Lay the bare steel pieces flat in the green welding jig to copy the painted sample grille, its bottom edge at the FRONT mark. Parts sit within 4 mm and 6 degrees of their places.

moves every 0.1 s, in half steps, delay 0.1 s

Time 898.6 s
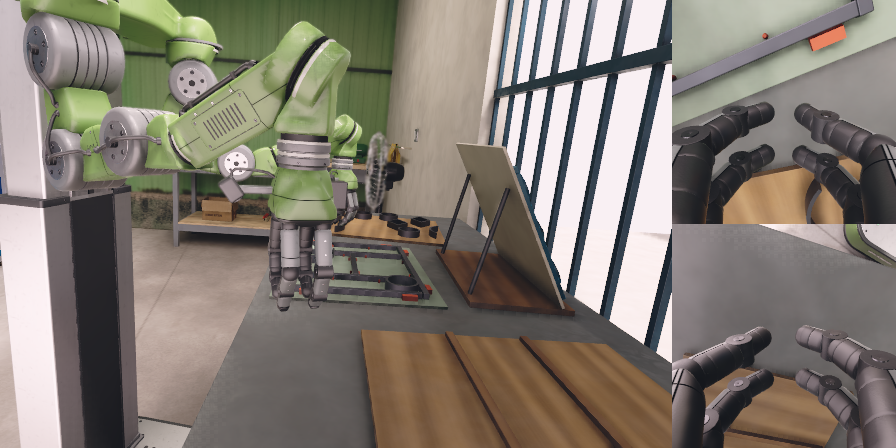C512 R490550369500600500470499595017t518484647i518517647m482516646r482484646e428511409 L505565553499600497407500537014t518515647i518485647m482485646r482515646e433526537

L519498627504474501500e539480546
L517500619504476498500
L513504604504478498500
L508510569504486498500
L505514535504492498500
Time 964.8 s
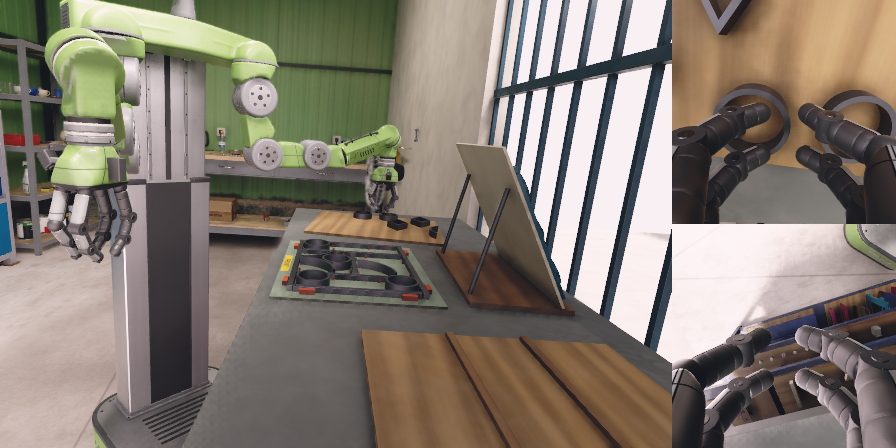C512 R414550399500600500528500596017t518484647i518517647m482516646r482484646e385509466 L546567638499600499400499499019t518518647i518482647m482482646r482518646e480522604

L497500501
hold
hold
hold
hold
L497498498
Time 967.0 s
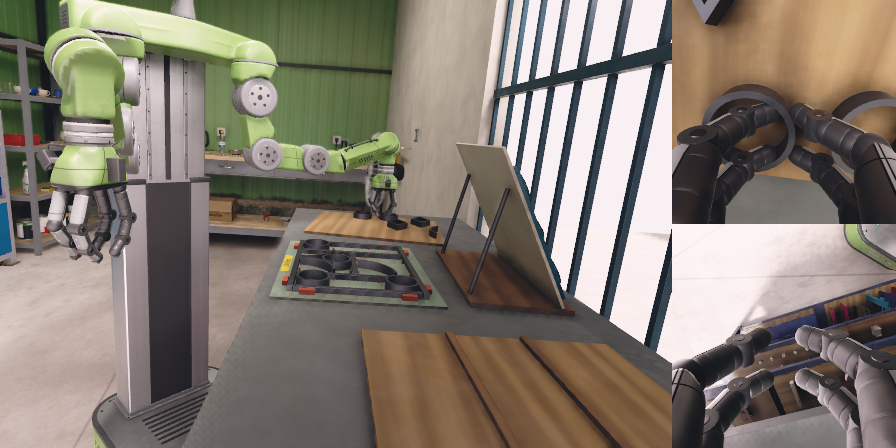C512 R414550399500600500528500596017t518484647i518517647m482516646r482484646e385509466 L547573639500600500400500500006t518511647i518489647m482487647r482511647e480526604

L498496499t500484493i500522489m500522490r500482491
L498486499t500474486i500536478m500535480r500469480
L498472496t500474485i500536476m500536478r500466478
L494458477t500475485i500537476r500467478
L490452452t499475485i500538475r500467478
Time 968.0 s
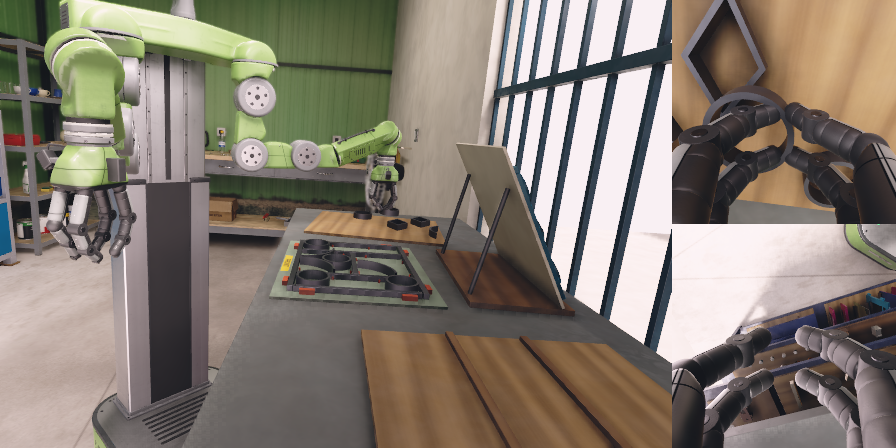C512 R414550399500600500528500596017t518484647i518517647m482516646r482484646e385509466 L544564615501600500400501500001t519507646i518491646m482491645r482508645e472522592

L481500373496500499500i500546463
L481498373
L478498373
L479498371497500498500
L479498371
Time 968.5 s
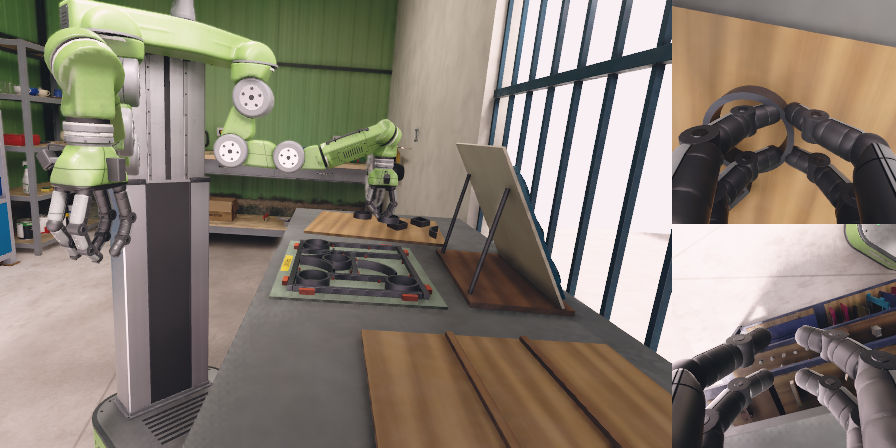C512 R414550399500600500528500596017t518484647i518517647m482516646r482484646e385510466 L538565580502600498400502499001t519507645i518490646m482491645r482508645e463523580

L479498371496500499500
L481500373496500499500
L482498371494500498500
L480498374
L482502385
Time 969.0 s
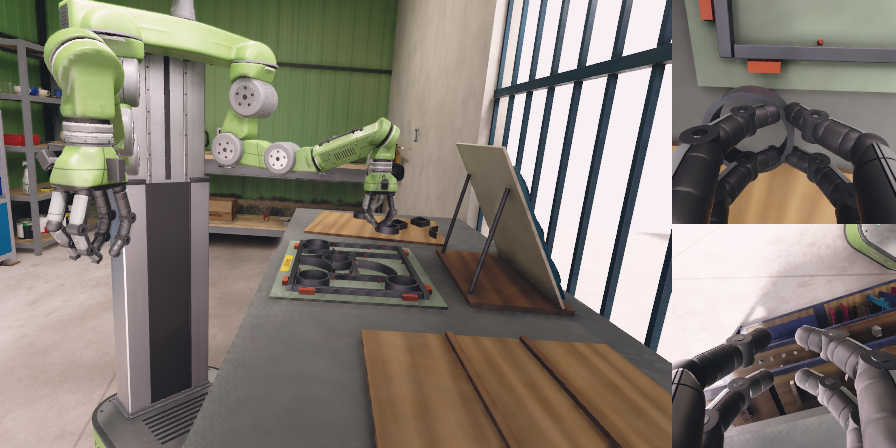C512 R414550399500600500528500596017t518484647i518517647m482516646r482484646e385510466 L533565545504600496400504499001t519507645i518490646m482491645r482508645e461524571

L484506404497500498500
L490510437
L494514469
L497508491
hold
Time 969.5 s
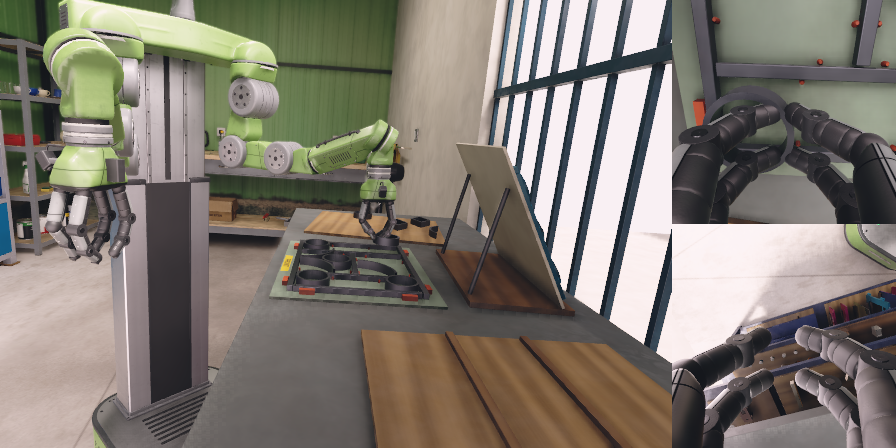C512 R414550398500600500528500596017t518484647i518517647m482516646r482484646e385510466 L530568523504600495400504499001t519507645i518490646m482491645r482508645e463524564

hold
L499500502498500499500
Le512534494
L499498502
hold
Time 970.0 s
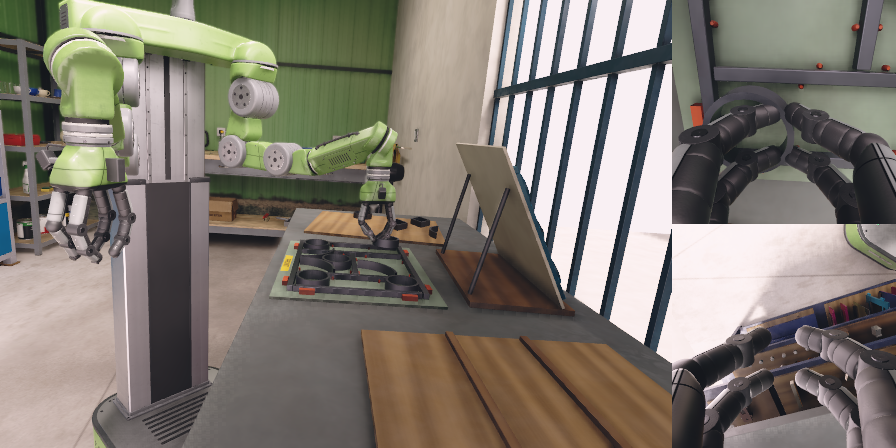C512 R414550398500600500528500596017t518484647i518517647m482516646r482484646e385510466 L530568523505600494400505499001t519507645i518490646m482491645r482508645e462524564

Lt499469479i501546462r501458466e513532492
Le513532492
L501498503
hold
hold
L498498503
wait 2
L497496501498500496500
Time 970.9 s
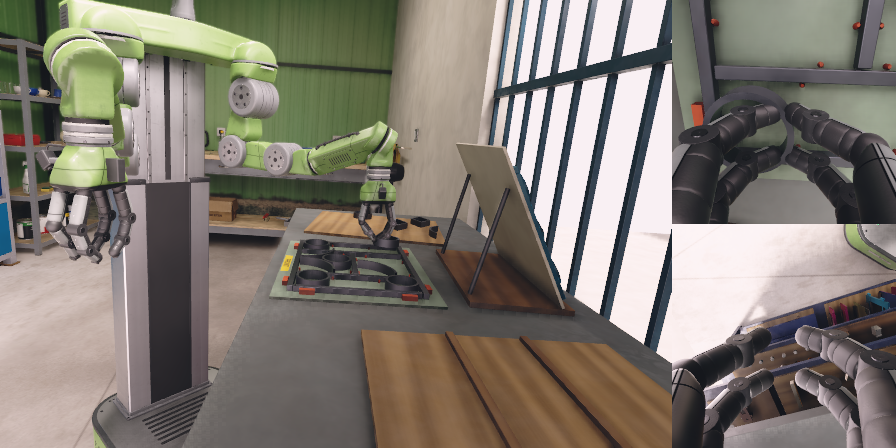C512 R414550399500600500528500596017t518484647i518517647m482516646r482484646e385510466 L530568523505600494400505499001t519507645i518491646m482491645r482508645e462524564

L497498501
L497502501
L497510501
L499516502
L499514504
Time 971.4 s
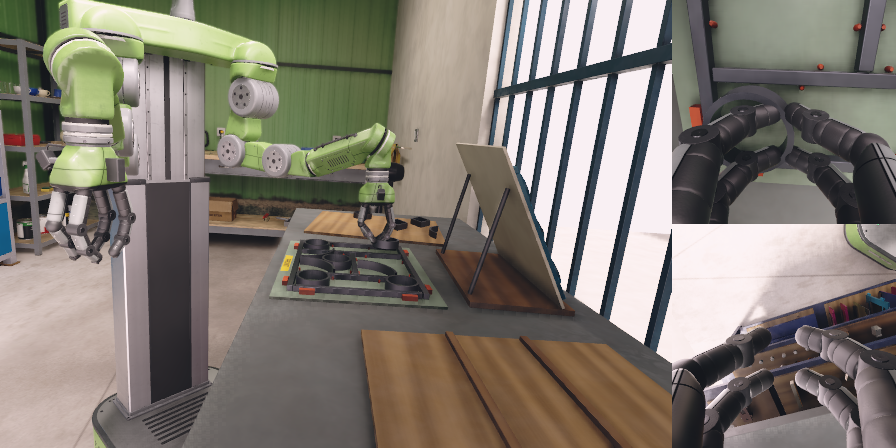C512 R414550399500600500528500596017t518484647i518517647m482516646r482484646e385510466 L530570523506600493400506499001t519507645i518491646m482491645r482508645e461525565

L498506506498500499500t498469479i501546461m501541468r501458465
L498504506
L498506503501500498500
L500508500506500499500i501546461m501541468r501458465
L504510498510500500500i501546461m501541468r501458465
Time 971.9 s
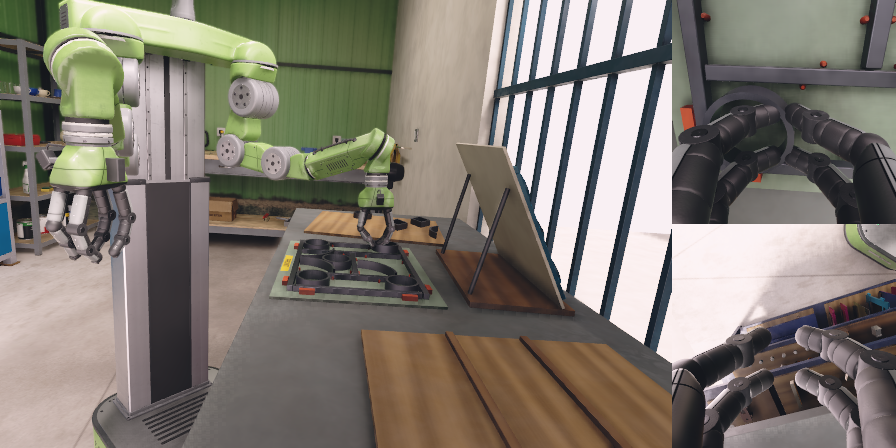C512 R414550399500600500528500596017t518484647i518517647m482516646r482484646e385510466 L530572524507600493400507499001t519507646i518491646m482491645r482508645e460527566

L504508498509500501500t499483491i501528484m501524487r501475486
L500504500t501500500i500501500m500501500r500499500
Lt500501500i500499500m500499500r500501500
Lt500501500i500499500m500499500r500501500
Lt499501499i500499499m500499499r500501499
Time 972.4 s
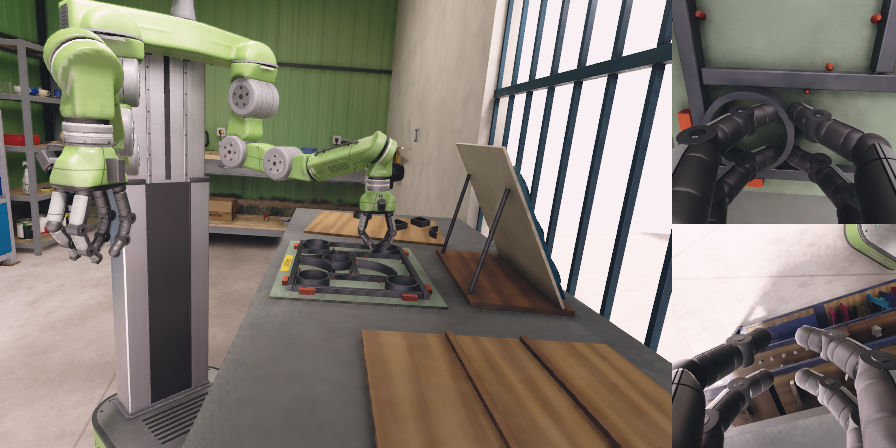C512 R414550398500600500528500596017t518484647i518517647m482516646r482484646e385510466 L531574523506600499400506500005t519509646i518488647m482488646r482510646e462527564

L499500502t500502499i500498499m500499499r500502499
Lt500504499i500497499m500497499r500504499
Li500497500r500504500
Lt500502500i500497500r500502500
L499492502r500500501
L499480502t500499500i500499500m500502500r500499500
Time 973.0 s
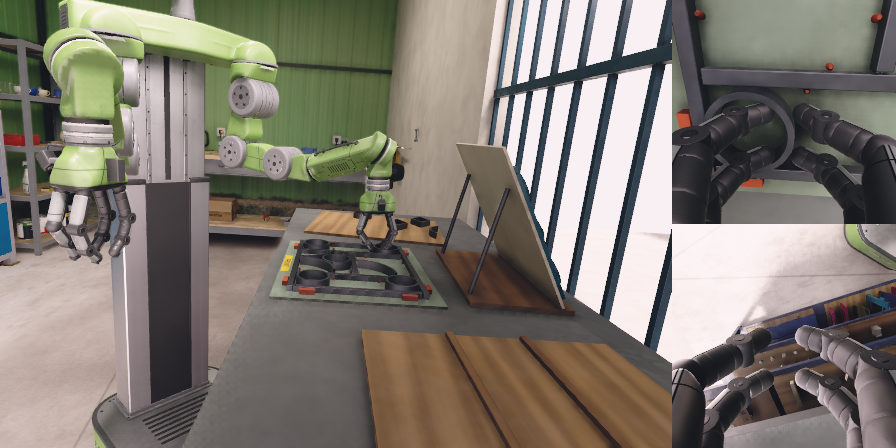C512 R414550399500600500528500596017t518484647i518517647m482516646r482484646e385510466 L531574523506600499400506500013t519514645i518485646m482485645r482514645e462527564

L503464514500494500500t500501501m500501501r500500501
L508452535500484500500m500500501r500501501
L517460563499470502500t499509501i500494500m500492501r500508501
L528478593498456503500t499514501i500488501m500487501r500514501
L535492612498446503500t500518500i500483500m500482500r500518500
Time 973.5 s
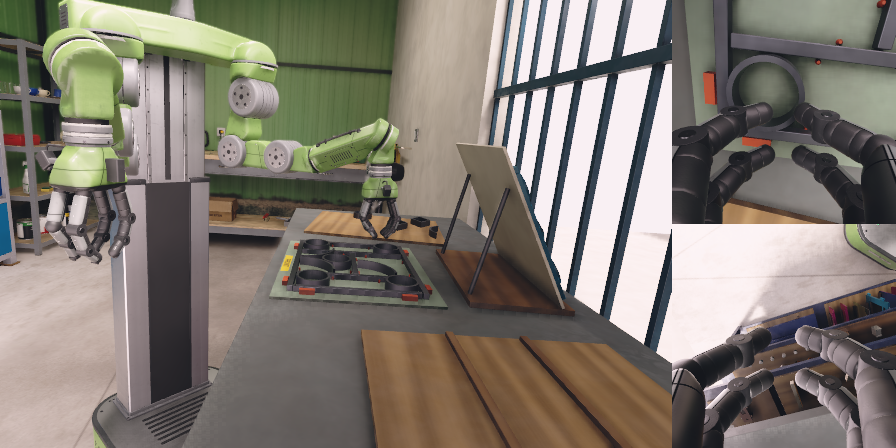C512 R414550398500600501528500596017t518484647i518517647m482516646r482484646e385510466 L533565530506600499401506487016t519516646i518483646m482485646r482515646e463522566

L536498617498442503500t500518500i500481500m500481500r500520500
L536500620499442502500t500518500i500481500m500480500r500520500
L535500619501442503500t500515500i500484500m500484500r500516500
L535498619501442503500m500489500
L535498619502442501500
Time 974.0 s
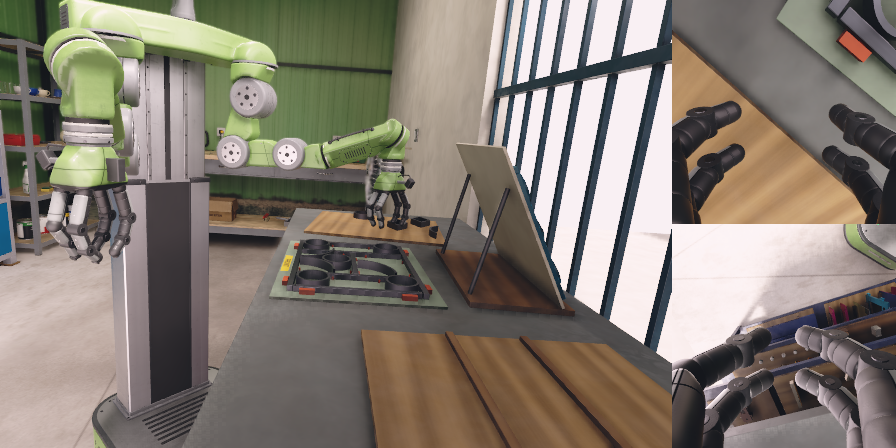C512 R414550399500600500528500596017t518484647i518517647m482516646r482484646e385510466 L543565562503600499422502438069t518543647i518458647m482458647r482542647e467520575

L536498617502444501500
L537498618502442501500r500501500
L535498614502444501500
L531500606500448500500
L524506582503460499500
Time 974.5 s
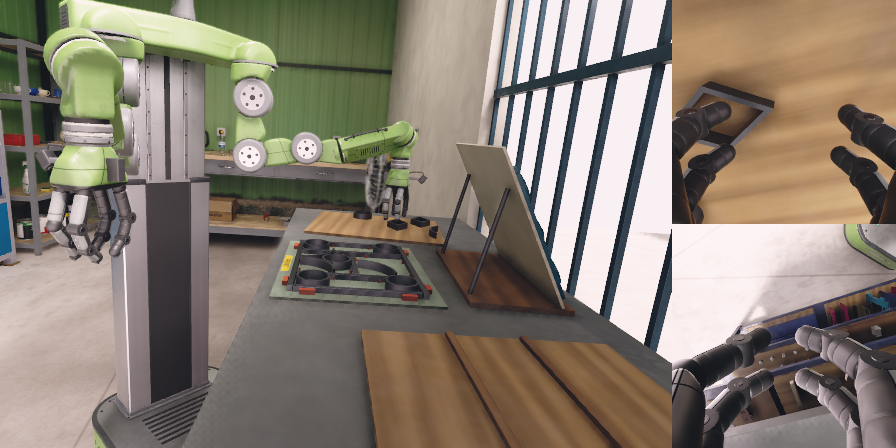C512 R414550399500600500528500596017t518484647i518517647m482516646r482484646e385510466 L553565594500600499466499406078t518547647i518453647m482453647r482546647e477515585

L514512546503478499500
L505512521501490498500
L501504506
Le503542499
L498498499
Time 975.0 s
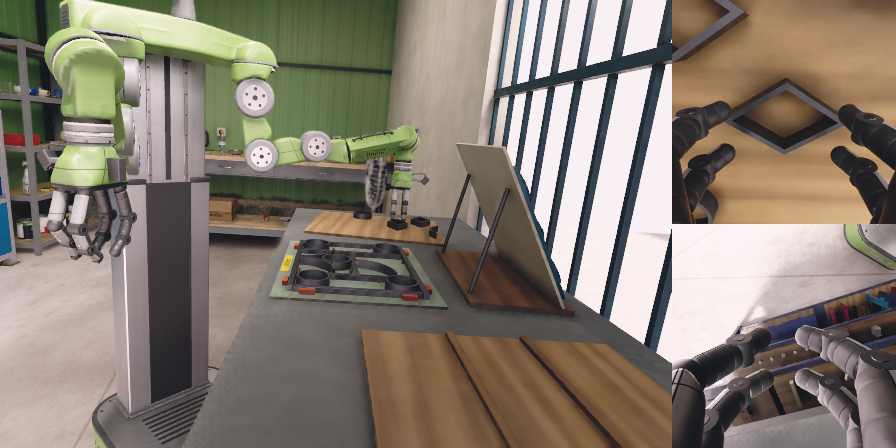C512 R414550399500600500528500596017t518484647i518517647m482516646r482484646e385510466 L557567607500600499486499401078t518547647i518453647m482453647r482546647e482514591

hold
hold
hold
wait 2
L498508499
L499516497
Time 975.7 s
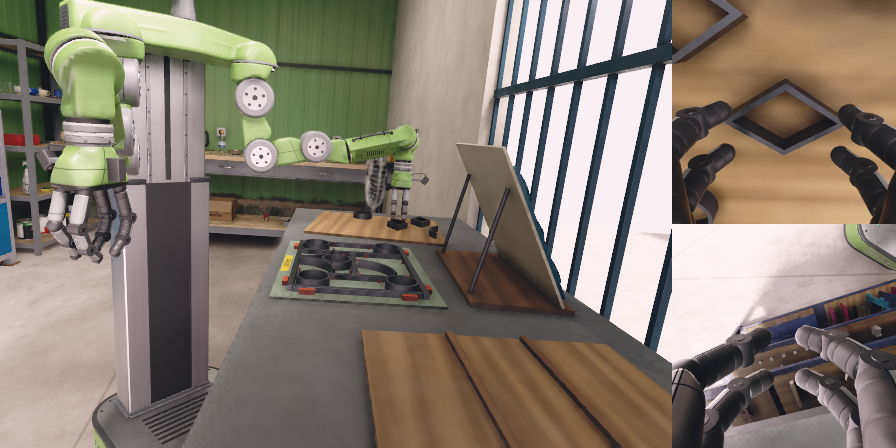C512 R414550399500600500528500596017t518484647i518517647m482516646r482484646e385510466 L557567607500600500486500401078t518547647i518453647m482453647r482546647e482514590

L498518499502500501500
L498518499
L498518499
L497514501t500497500i500503500m500503500r500497500
L497508501t500491500i500508500m500508500r500492500
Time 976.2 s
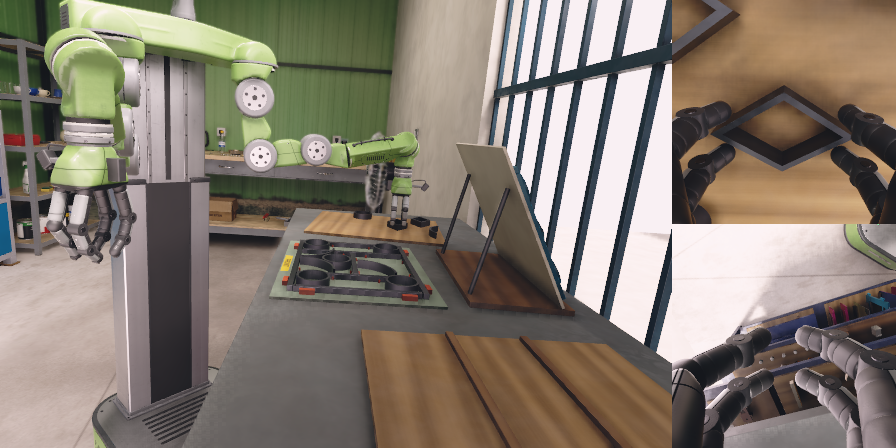C512 R414550399500600500528500596017t518484647i518517647m482516646r482484646e385510466 L557573606499600501486501401078t518547647i518453647m482453647r482546647e482517590

L497504501t500488500i500512500m500512500r500488500
Lt500489500i500511500m500512500r500489500
Lt500493499i500512499m500513499r500488499
Lt500480495i500531492m500532492r500468492
Lt500467489i500548480m500549480r500451480
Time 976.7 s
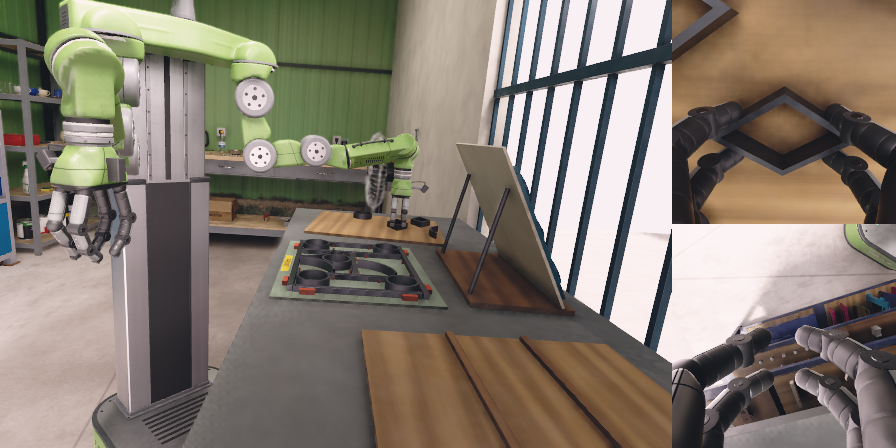C512 R414550399500600500528500596017t518484647i518517647m482516646r482484646e385510466 L557574606500600501486501401059t519537647i518462647m482461647r482538647e482518590

Lt499465487i500550477m500550477r500450477
Lt499468489i500547480m500546481r500453480
Lt498472491i500541484m500540484r500458483
Lt498476493i500537487m500536488r500462487
Lt498479494i500534489m500533489r500466488
L497496501t498480495i500532491m500531491r500468490
Lt498481495i501531491m501530491
Li501531491m501530491r501469490
Li501531491m501530491r501469491
hold
L497490501t498480495i501531490m501530491r501468490
L497478501
L495464489501502498500i501532490m501531491r501468490
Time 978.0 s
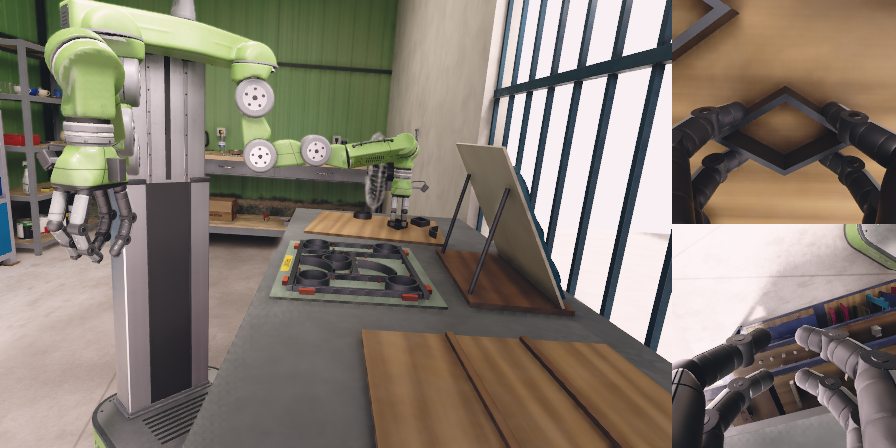C512 R414550399500600500528500596017t518484647i518517647m482516646r482484646e385510466 L557573606500600501486501401054t520534646i518465646m482465646r482535646e482517590

L489452470501508498500i501532491m501531491r501468490
L481458443500516500500i501531491m501530491r501468490
L474476411500524500500i501531491m501530491r501468490
L467492390502530501500i501531491m501530491r501468490
L464496380501534503500i502531491m502530491r502469490
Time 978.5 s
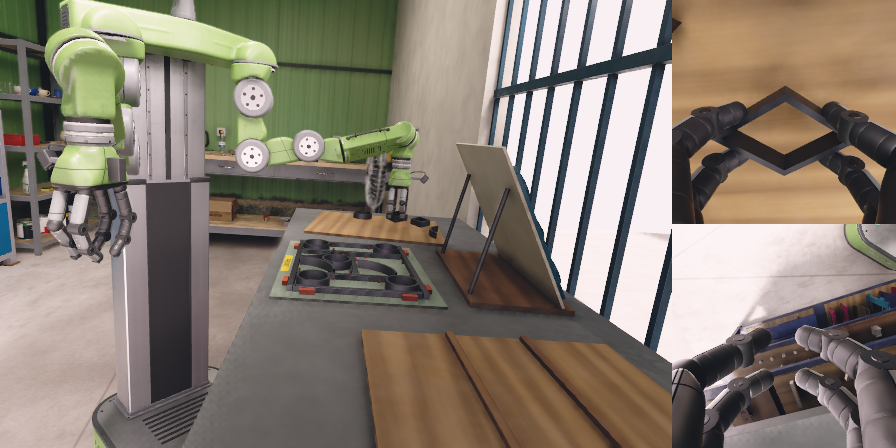C512 R414550399500600500528500596017t518484647i518517647m482516646r482484646e385510466 L554565594501600501475502403054t520534646i518465646m482465646r482535646e477514585

L464498380499534502500i502531491m502530491r502469490
L464498380499534502500i502531491m502530491r502469490
L464498380501534503500i502531491m502530491r502469490
L465498378501534503500i502531491m502530491r502469490
L465500378502534501500i502531491m502530491r502469490
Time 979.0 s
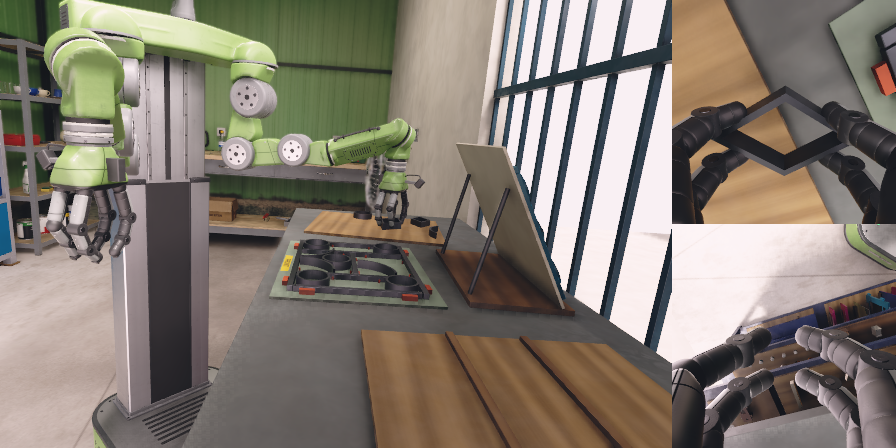C512 R414550399500600500528500596017t518484647i518517647m482516646r482484646e385510466 L544564561501600503446503416054t520534646i518465646m482465646r482535646e470517574

L465500378500534500500i502531491m502530491r502469490
L465498381499532502500i502531491m502530491r502469490
L464498380501534503500i502531491m502530491r502469490
L465498381499534502500i502531491m502530491r502468490
L465498381499534502500i502531491m503530491r502468490
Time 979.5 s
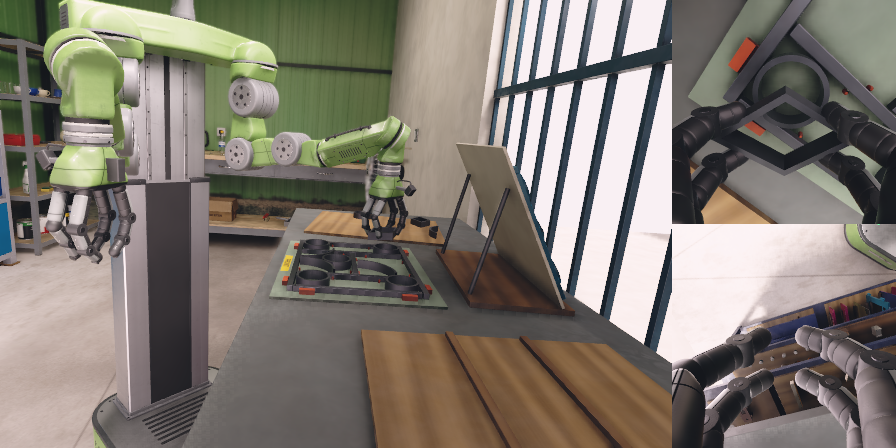C512 R414550399500600500528500596017t518484647i518517647m482516646r482484646e385510466 L534565524501600505420504440054t520534646i518465646m482465646r482535646e468516562

L465498381499532502500i503531491m503530491r503469490
L464496380499532502500i503531491m503530491r503469490
L465496381500534500500i503531491m503530491r503469490
L467496382500534500500i503531491m503530491r503469490
L464498383499534502500t497480495i503531491m503530491r503469490
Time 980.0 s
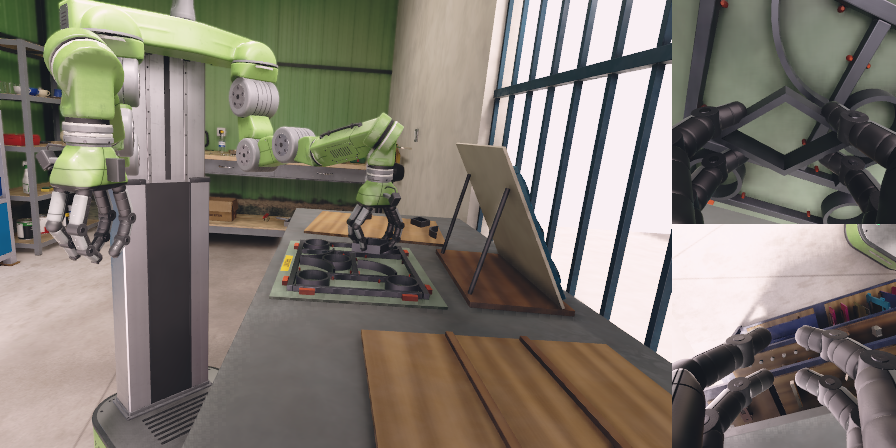C512 R414550398500600500528500596017t518484647i518517647m482516646r482484646e385510466 L525565491501600506405503469054t520534646i518465646m482465646r482535646e471513545

L464498383499532502500i503531491m503530491r503468490
L468498388499532502500i503531491m503530491r503468490
L473500401499528502500i503532491m503531491r503468490
L480506428497520501500i503532491m503531491r503468490
L487510462497512498500i503532491m503531491r503468490
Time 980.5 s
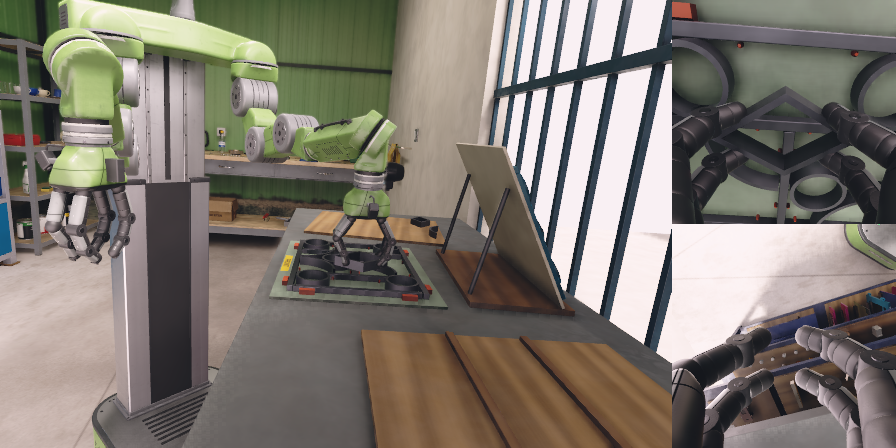C512 R414550398500600500528500596017t518484647i518517647m482516646r482484646e385510466 L516566461500600508400500497054t520535646i518465646m482465646r482535646e473505523

L496510488497506498500i503532490m503531490r503468490
L500504500i503532490m503531490r503468490
Li504532490m504531490r504468490
Li504532491m504531491r504468490
Li504532490m504531490r504468490e506538495
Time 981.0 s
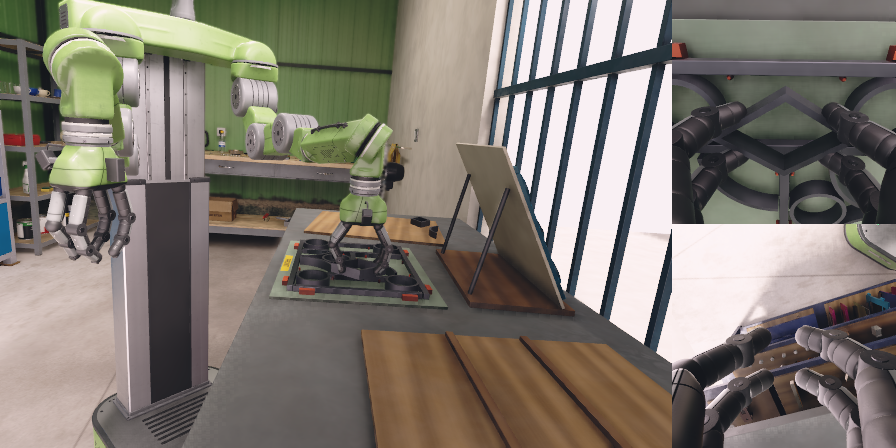C512 R414550399500600500528500596017t518484647i518517647m482516646r482484646e385510466 L515568457501600507400501501054t520535646i518465646m482465646r482535646e473505519

Li504532490m504531490r504468490
Li504532490m504531490r504468490
L501498506i504532490m504531490r504468490
Li504532490m504531490r504468490
Li504532490m504531490r504468490
L499498504i504532490m504531490r504468490
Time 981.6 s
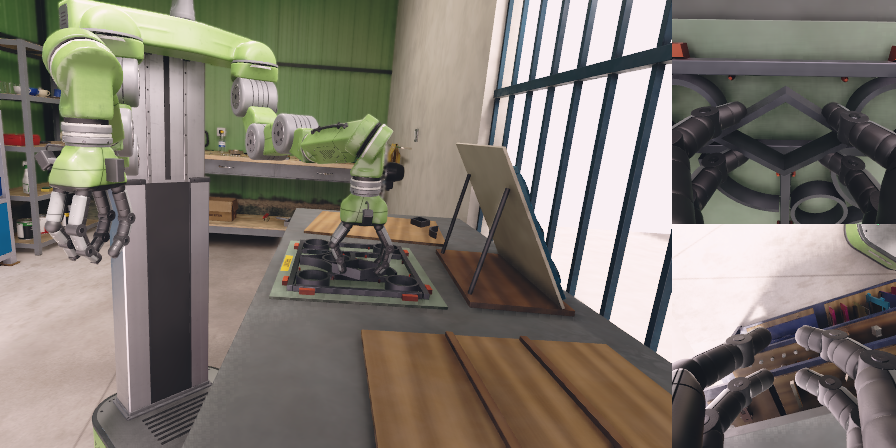C512 R414550398500600501528500596017t518484647i518517647m482516646r482484646e385510466 L515568457501600506400501501054t520535646i518465646m482465646r482535646e473505519

Li504532490m504531490r504468490
Li504532490m504531490r504468490
L498498503501500503500i504532490m504531490r504468490
L496500502i504532490m504531490r504468490
L496502502i504532490m504531490r504468490
L498506503i504532490m504531490r504468490
L499512504i504532490m504531490r504468490
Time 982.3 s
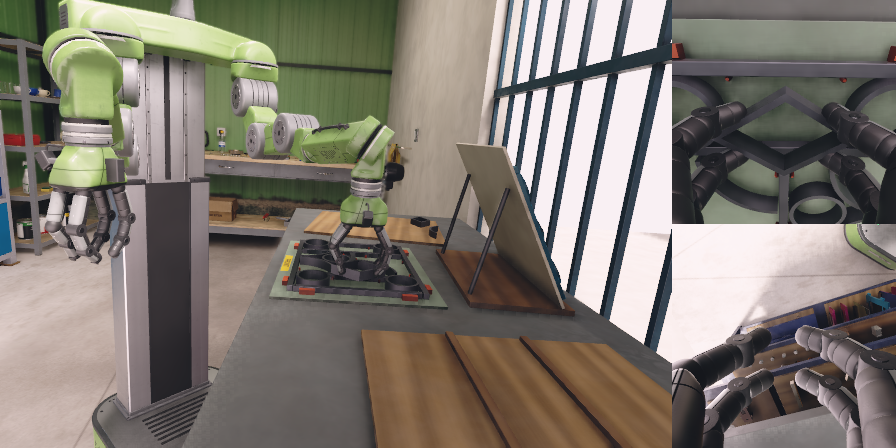C512 R414550398500600501528500596017t518484647i518517647m482516646r482484646e385510466 L515569457500600507400500501054t520535646i518465646m482465646r482535646e473505519

L499518504i505532490m505531490r505468490
L499512502i505532490m505531490r505468490
L498504499i505532490m505531490r505468490
L500504500497498501500i505532490m505531490r505468490
L499506504496498499500i505532490m505531490r505468490
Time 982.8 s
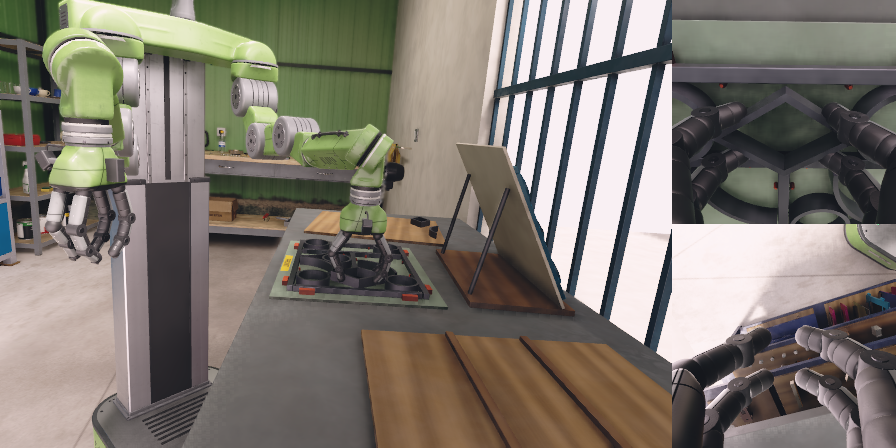C512 R414550398500600501528500596017t518484647i518517647m482516646r482484646e385510466 L515572457500600507400500501054t520535646i518465646m482465646r482535646e474507519

L498508506493500500500i505532490m505531490r505468490
L498510506490500500500t498485497i503525494m503524494r503475494
L498506506493500500500t499495499i501509499m501508499r501491499
L499502504t500501500i500499500m500499500r500501500
Lt500501500i500499500m500499500r500501500e503528499
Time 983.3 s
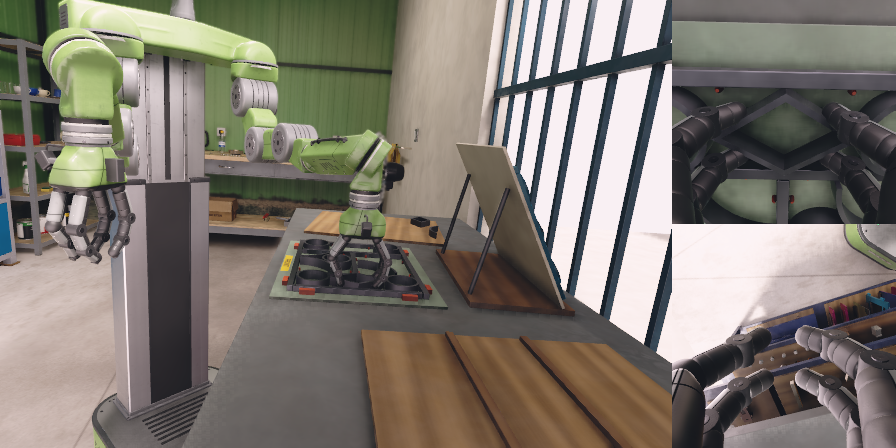C512 R414550398500600501528500596017t518484647i518517647m482516646r482484646e385510466 L515575457500600501400500500055t520535646i518465646m482465646r482536646e473511522

Lt500501500i500498500m500498500r500501500
Lt499502500i500498500m500498500r500502500
Lt499506500i500495500m500494500r500505500e502512501
Lt498510500i500491500m500490500r500509500
Lt498510500i500490500m500490500r500509500
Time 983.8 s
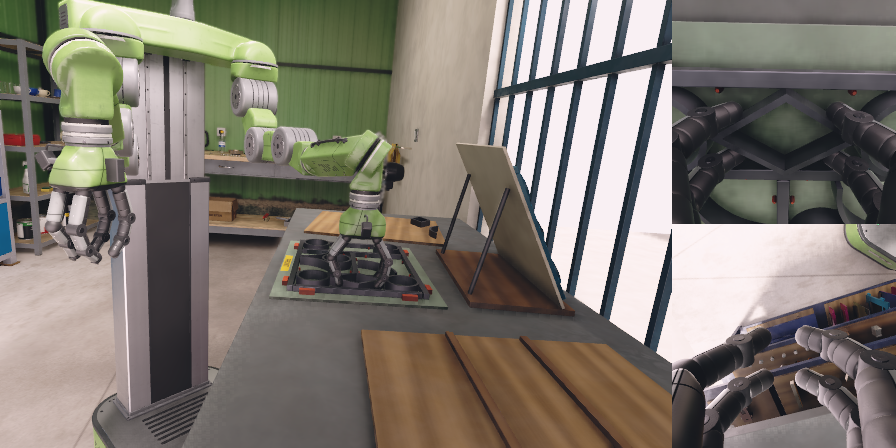C512 R414550398500600501528500596017t518484647i518517647m482516646r482484646e385510466 L515575457500600501400500500062t520539646i518461646m482461646r482540646e473513522

Lt499506500i500494500m500494500r500506500
L499498504t500500501i500499500m500499500r500501500
L499496504t500498500m500502500
L499486504r500498500
L499474504t500499500i500501500
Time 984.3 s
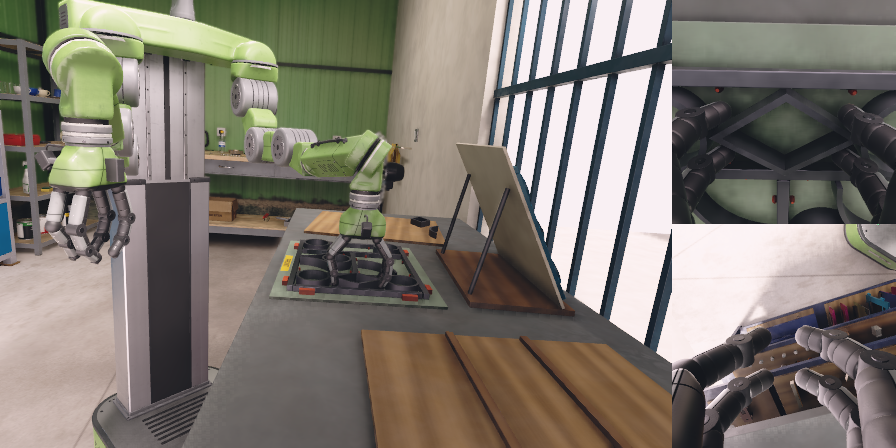C512 R414550398500600501528500596017t518484647i518517647m482516646r482484646e385510466 L515575457500600501400500500077t518546647i518453646m482454646r482547647e473514522

L503456514498498499500e504490505
L508448530500494500500t500501500i500499500m500499500r500501500e505492513
L522462559500486500500
L533486589500478500500
L540498611501474503500
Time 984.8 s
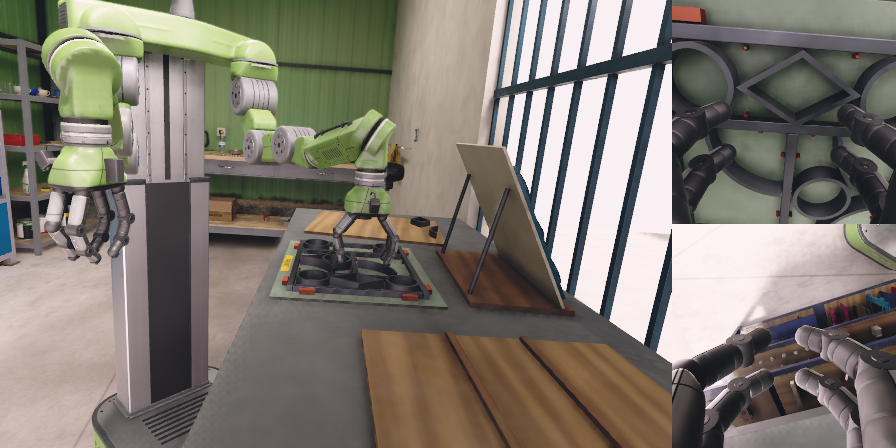C512 R414550398500600501528499596017t518484647i518517647m482516646r482484646e385509466 L518565466501600500400501492077t518547646i518453646m482454646r482546647e473512527

L545498618502472501500
L545500621502472501500
L545500621502472501500
L546500620502470501500
L545500621502470501500e507512553
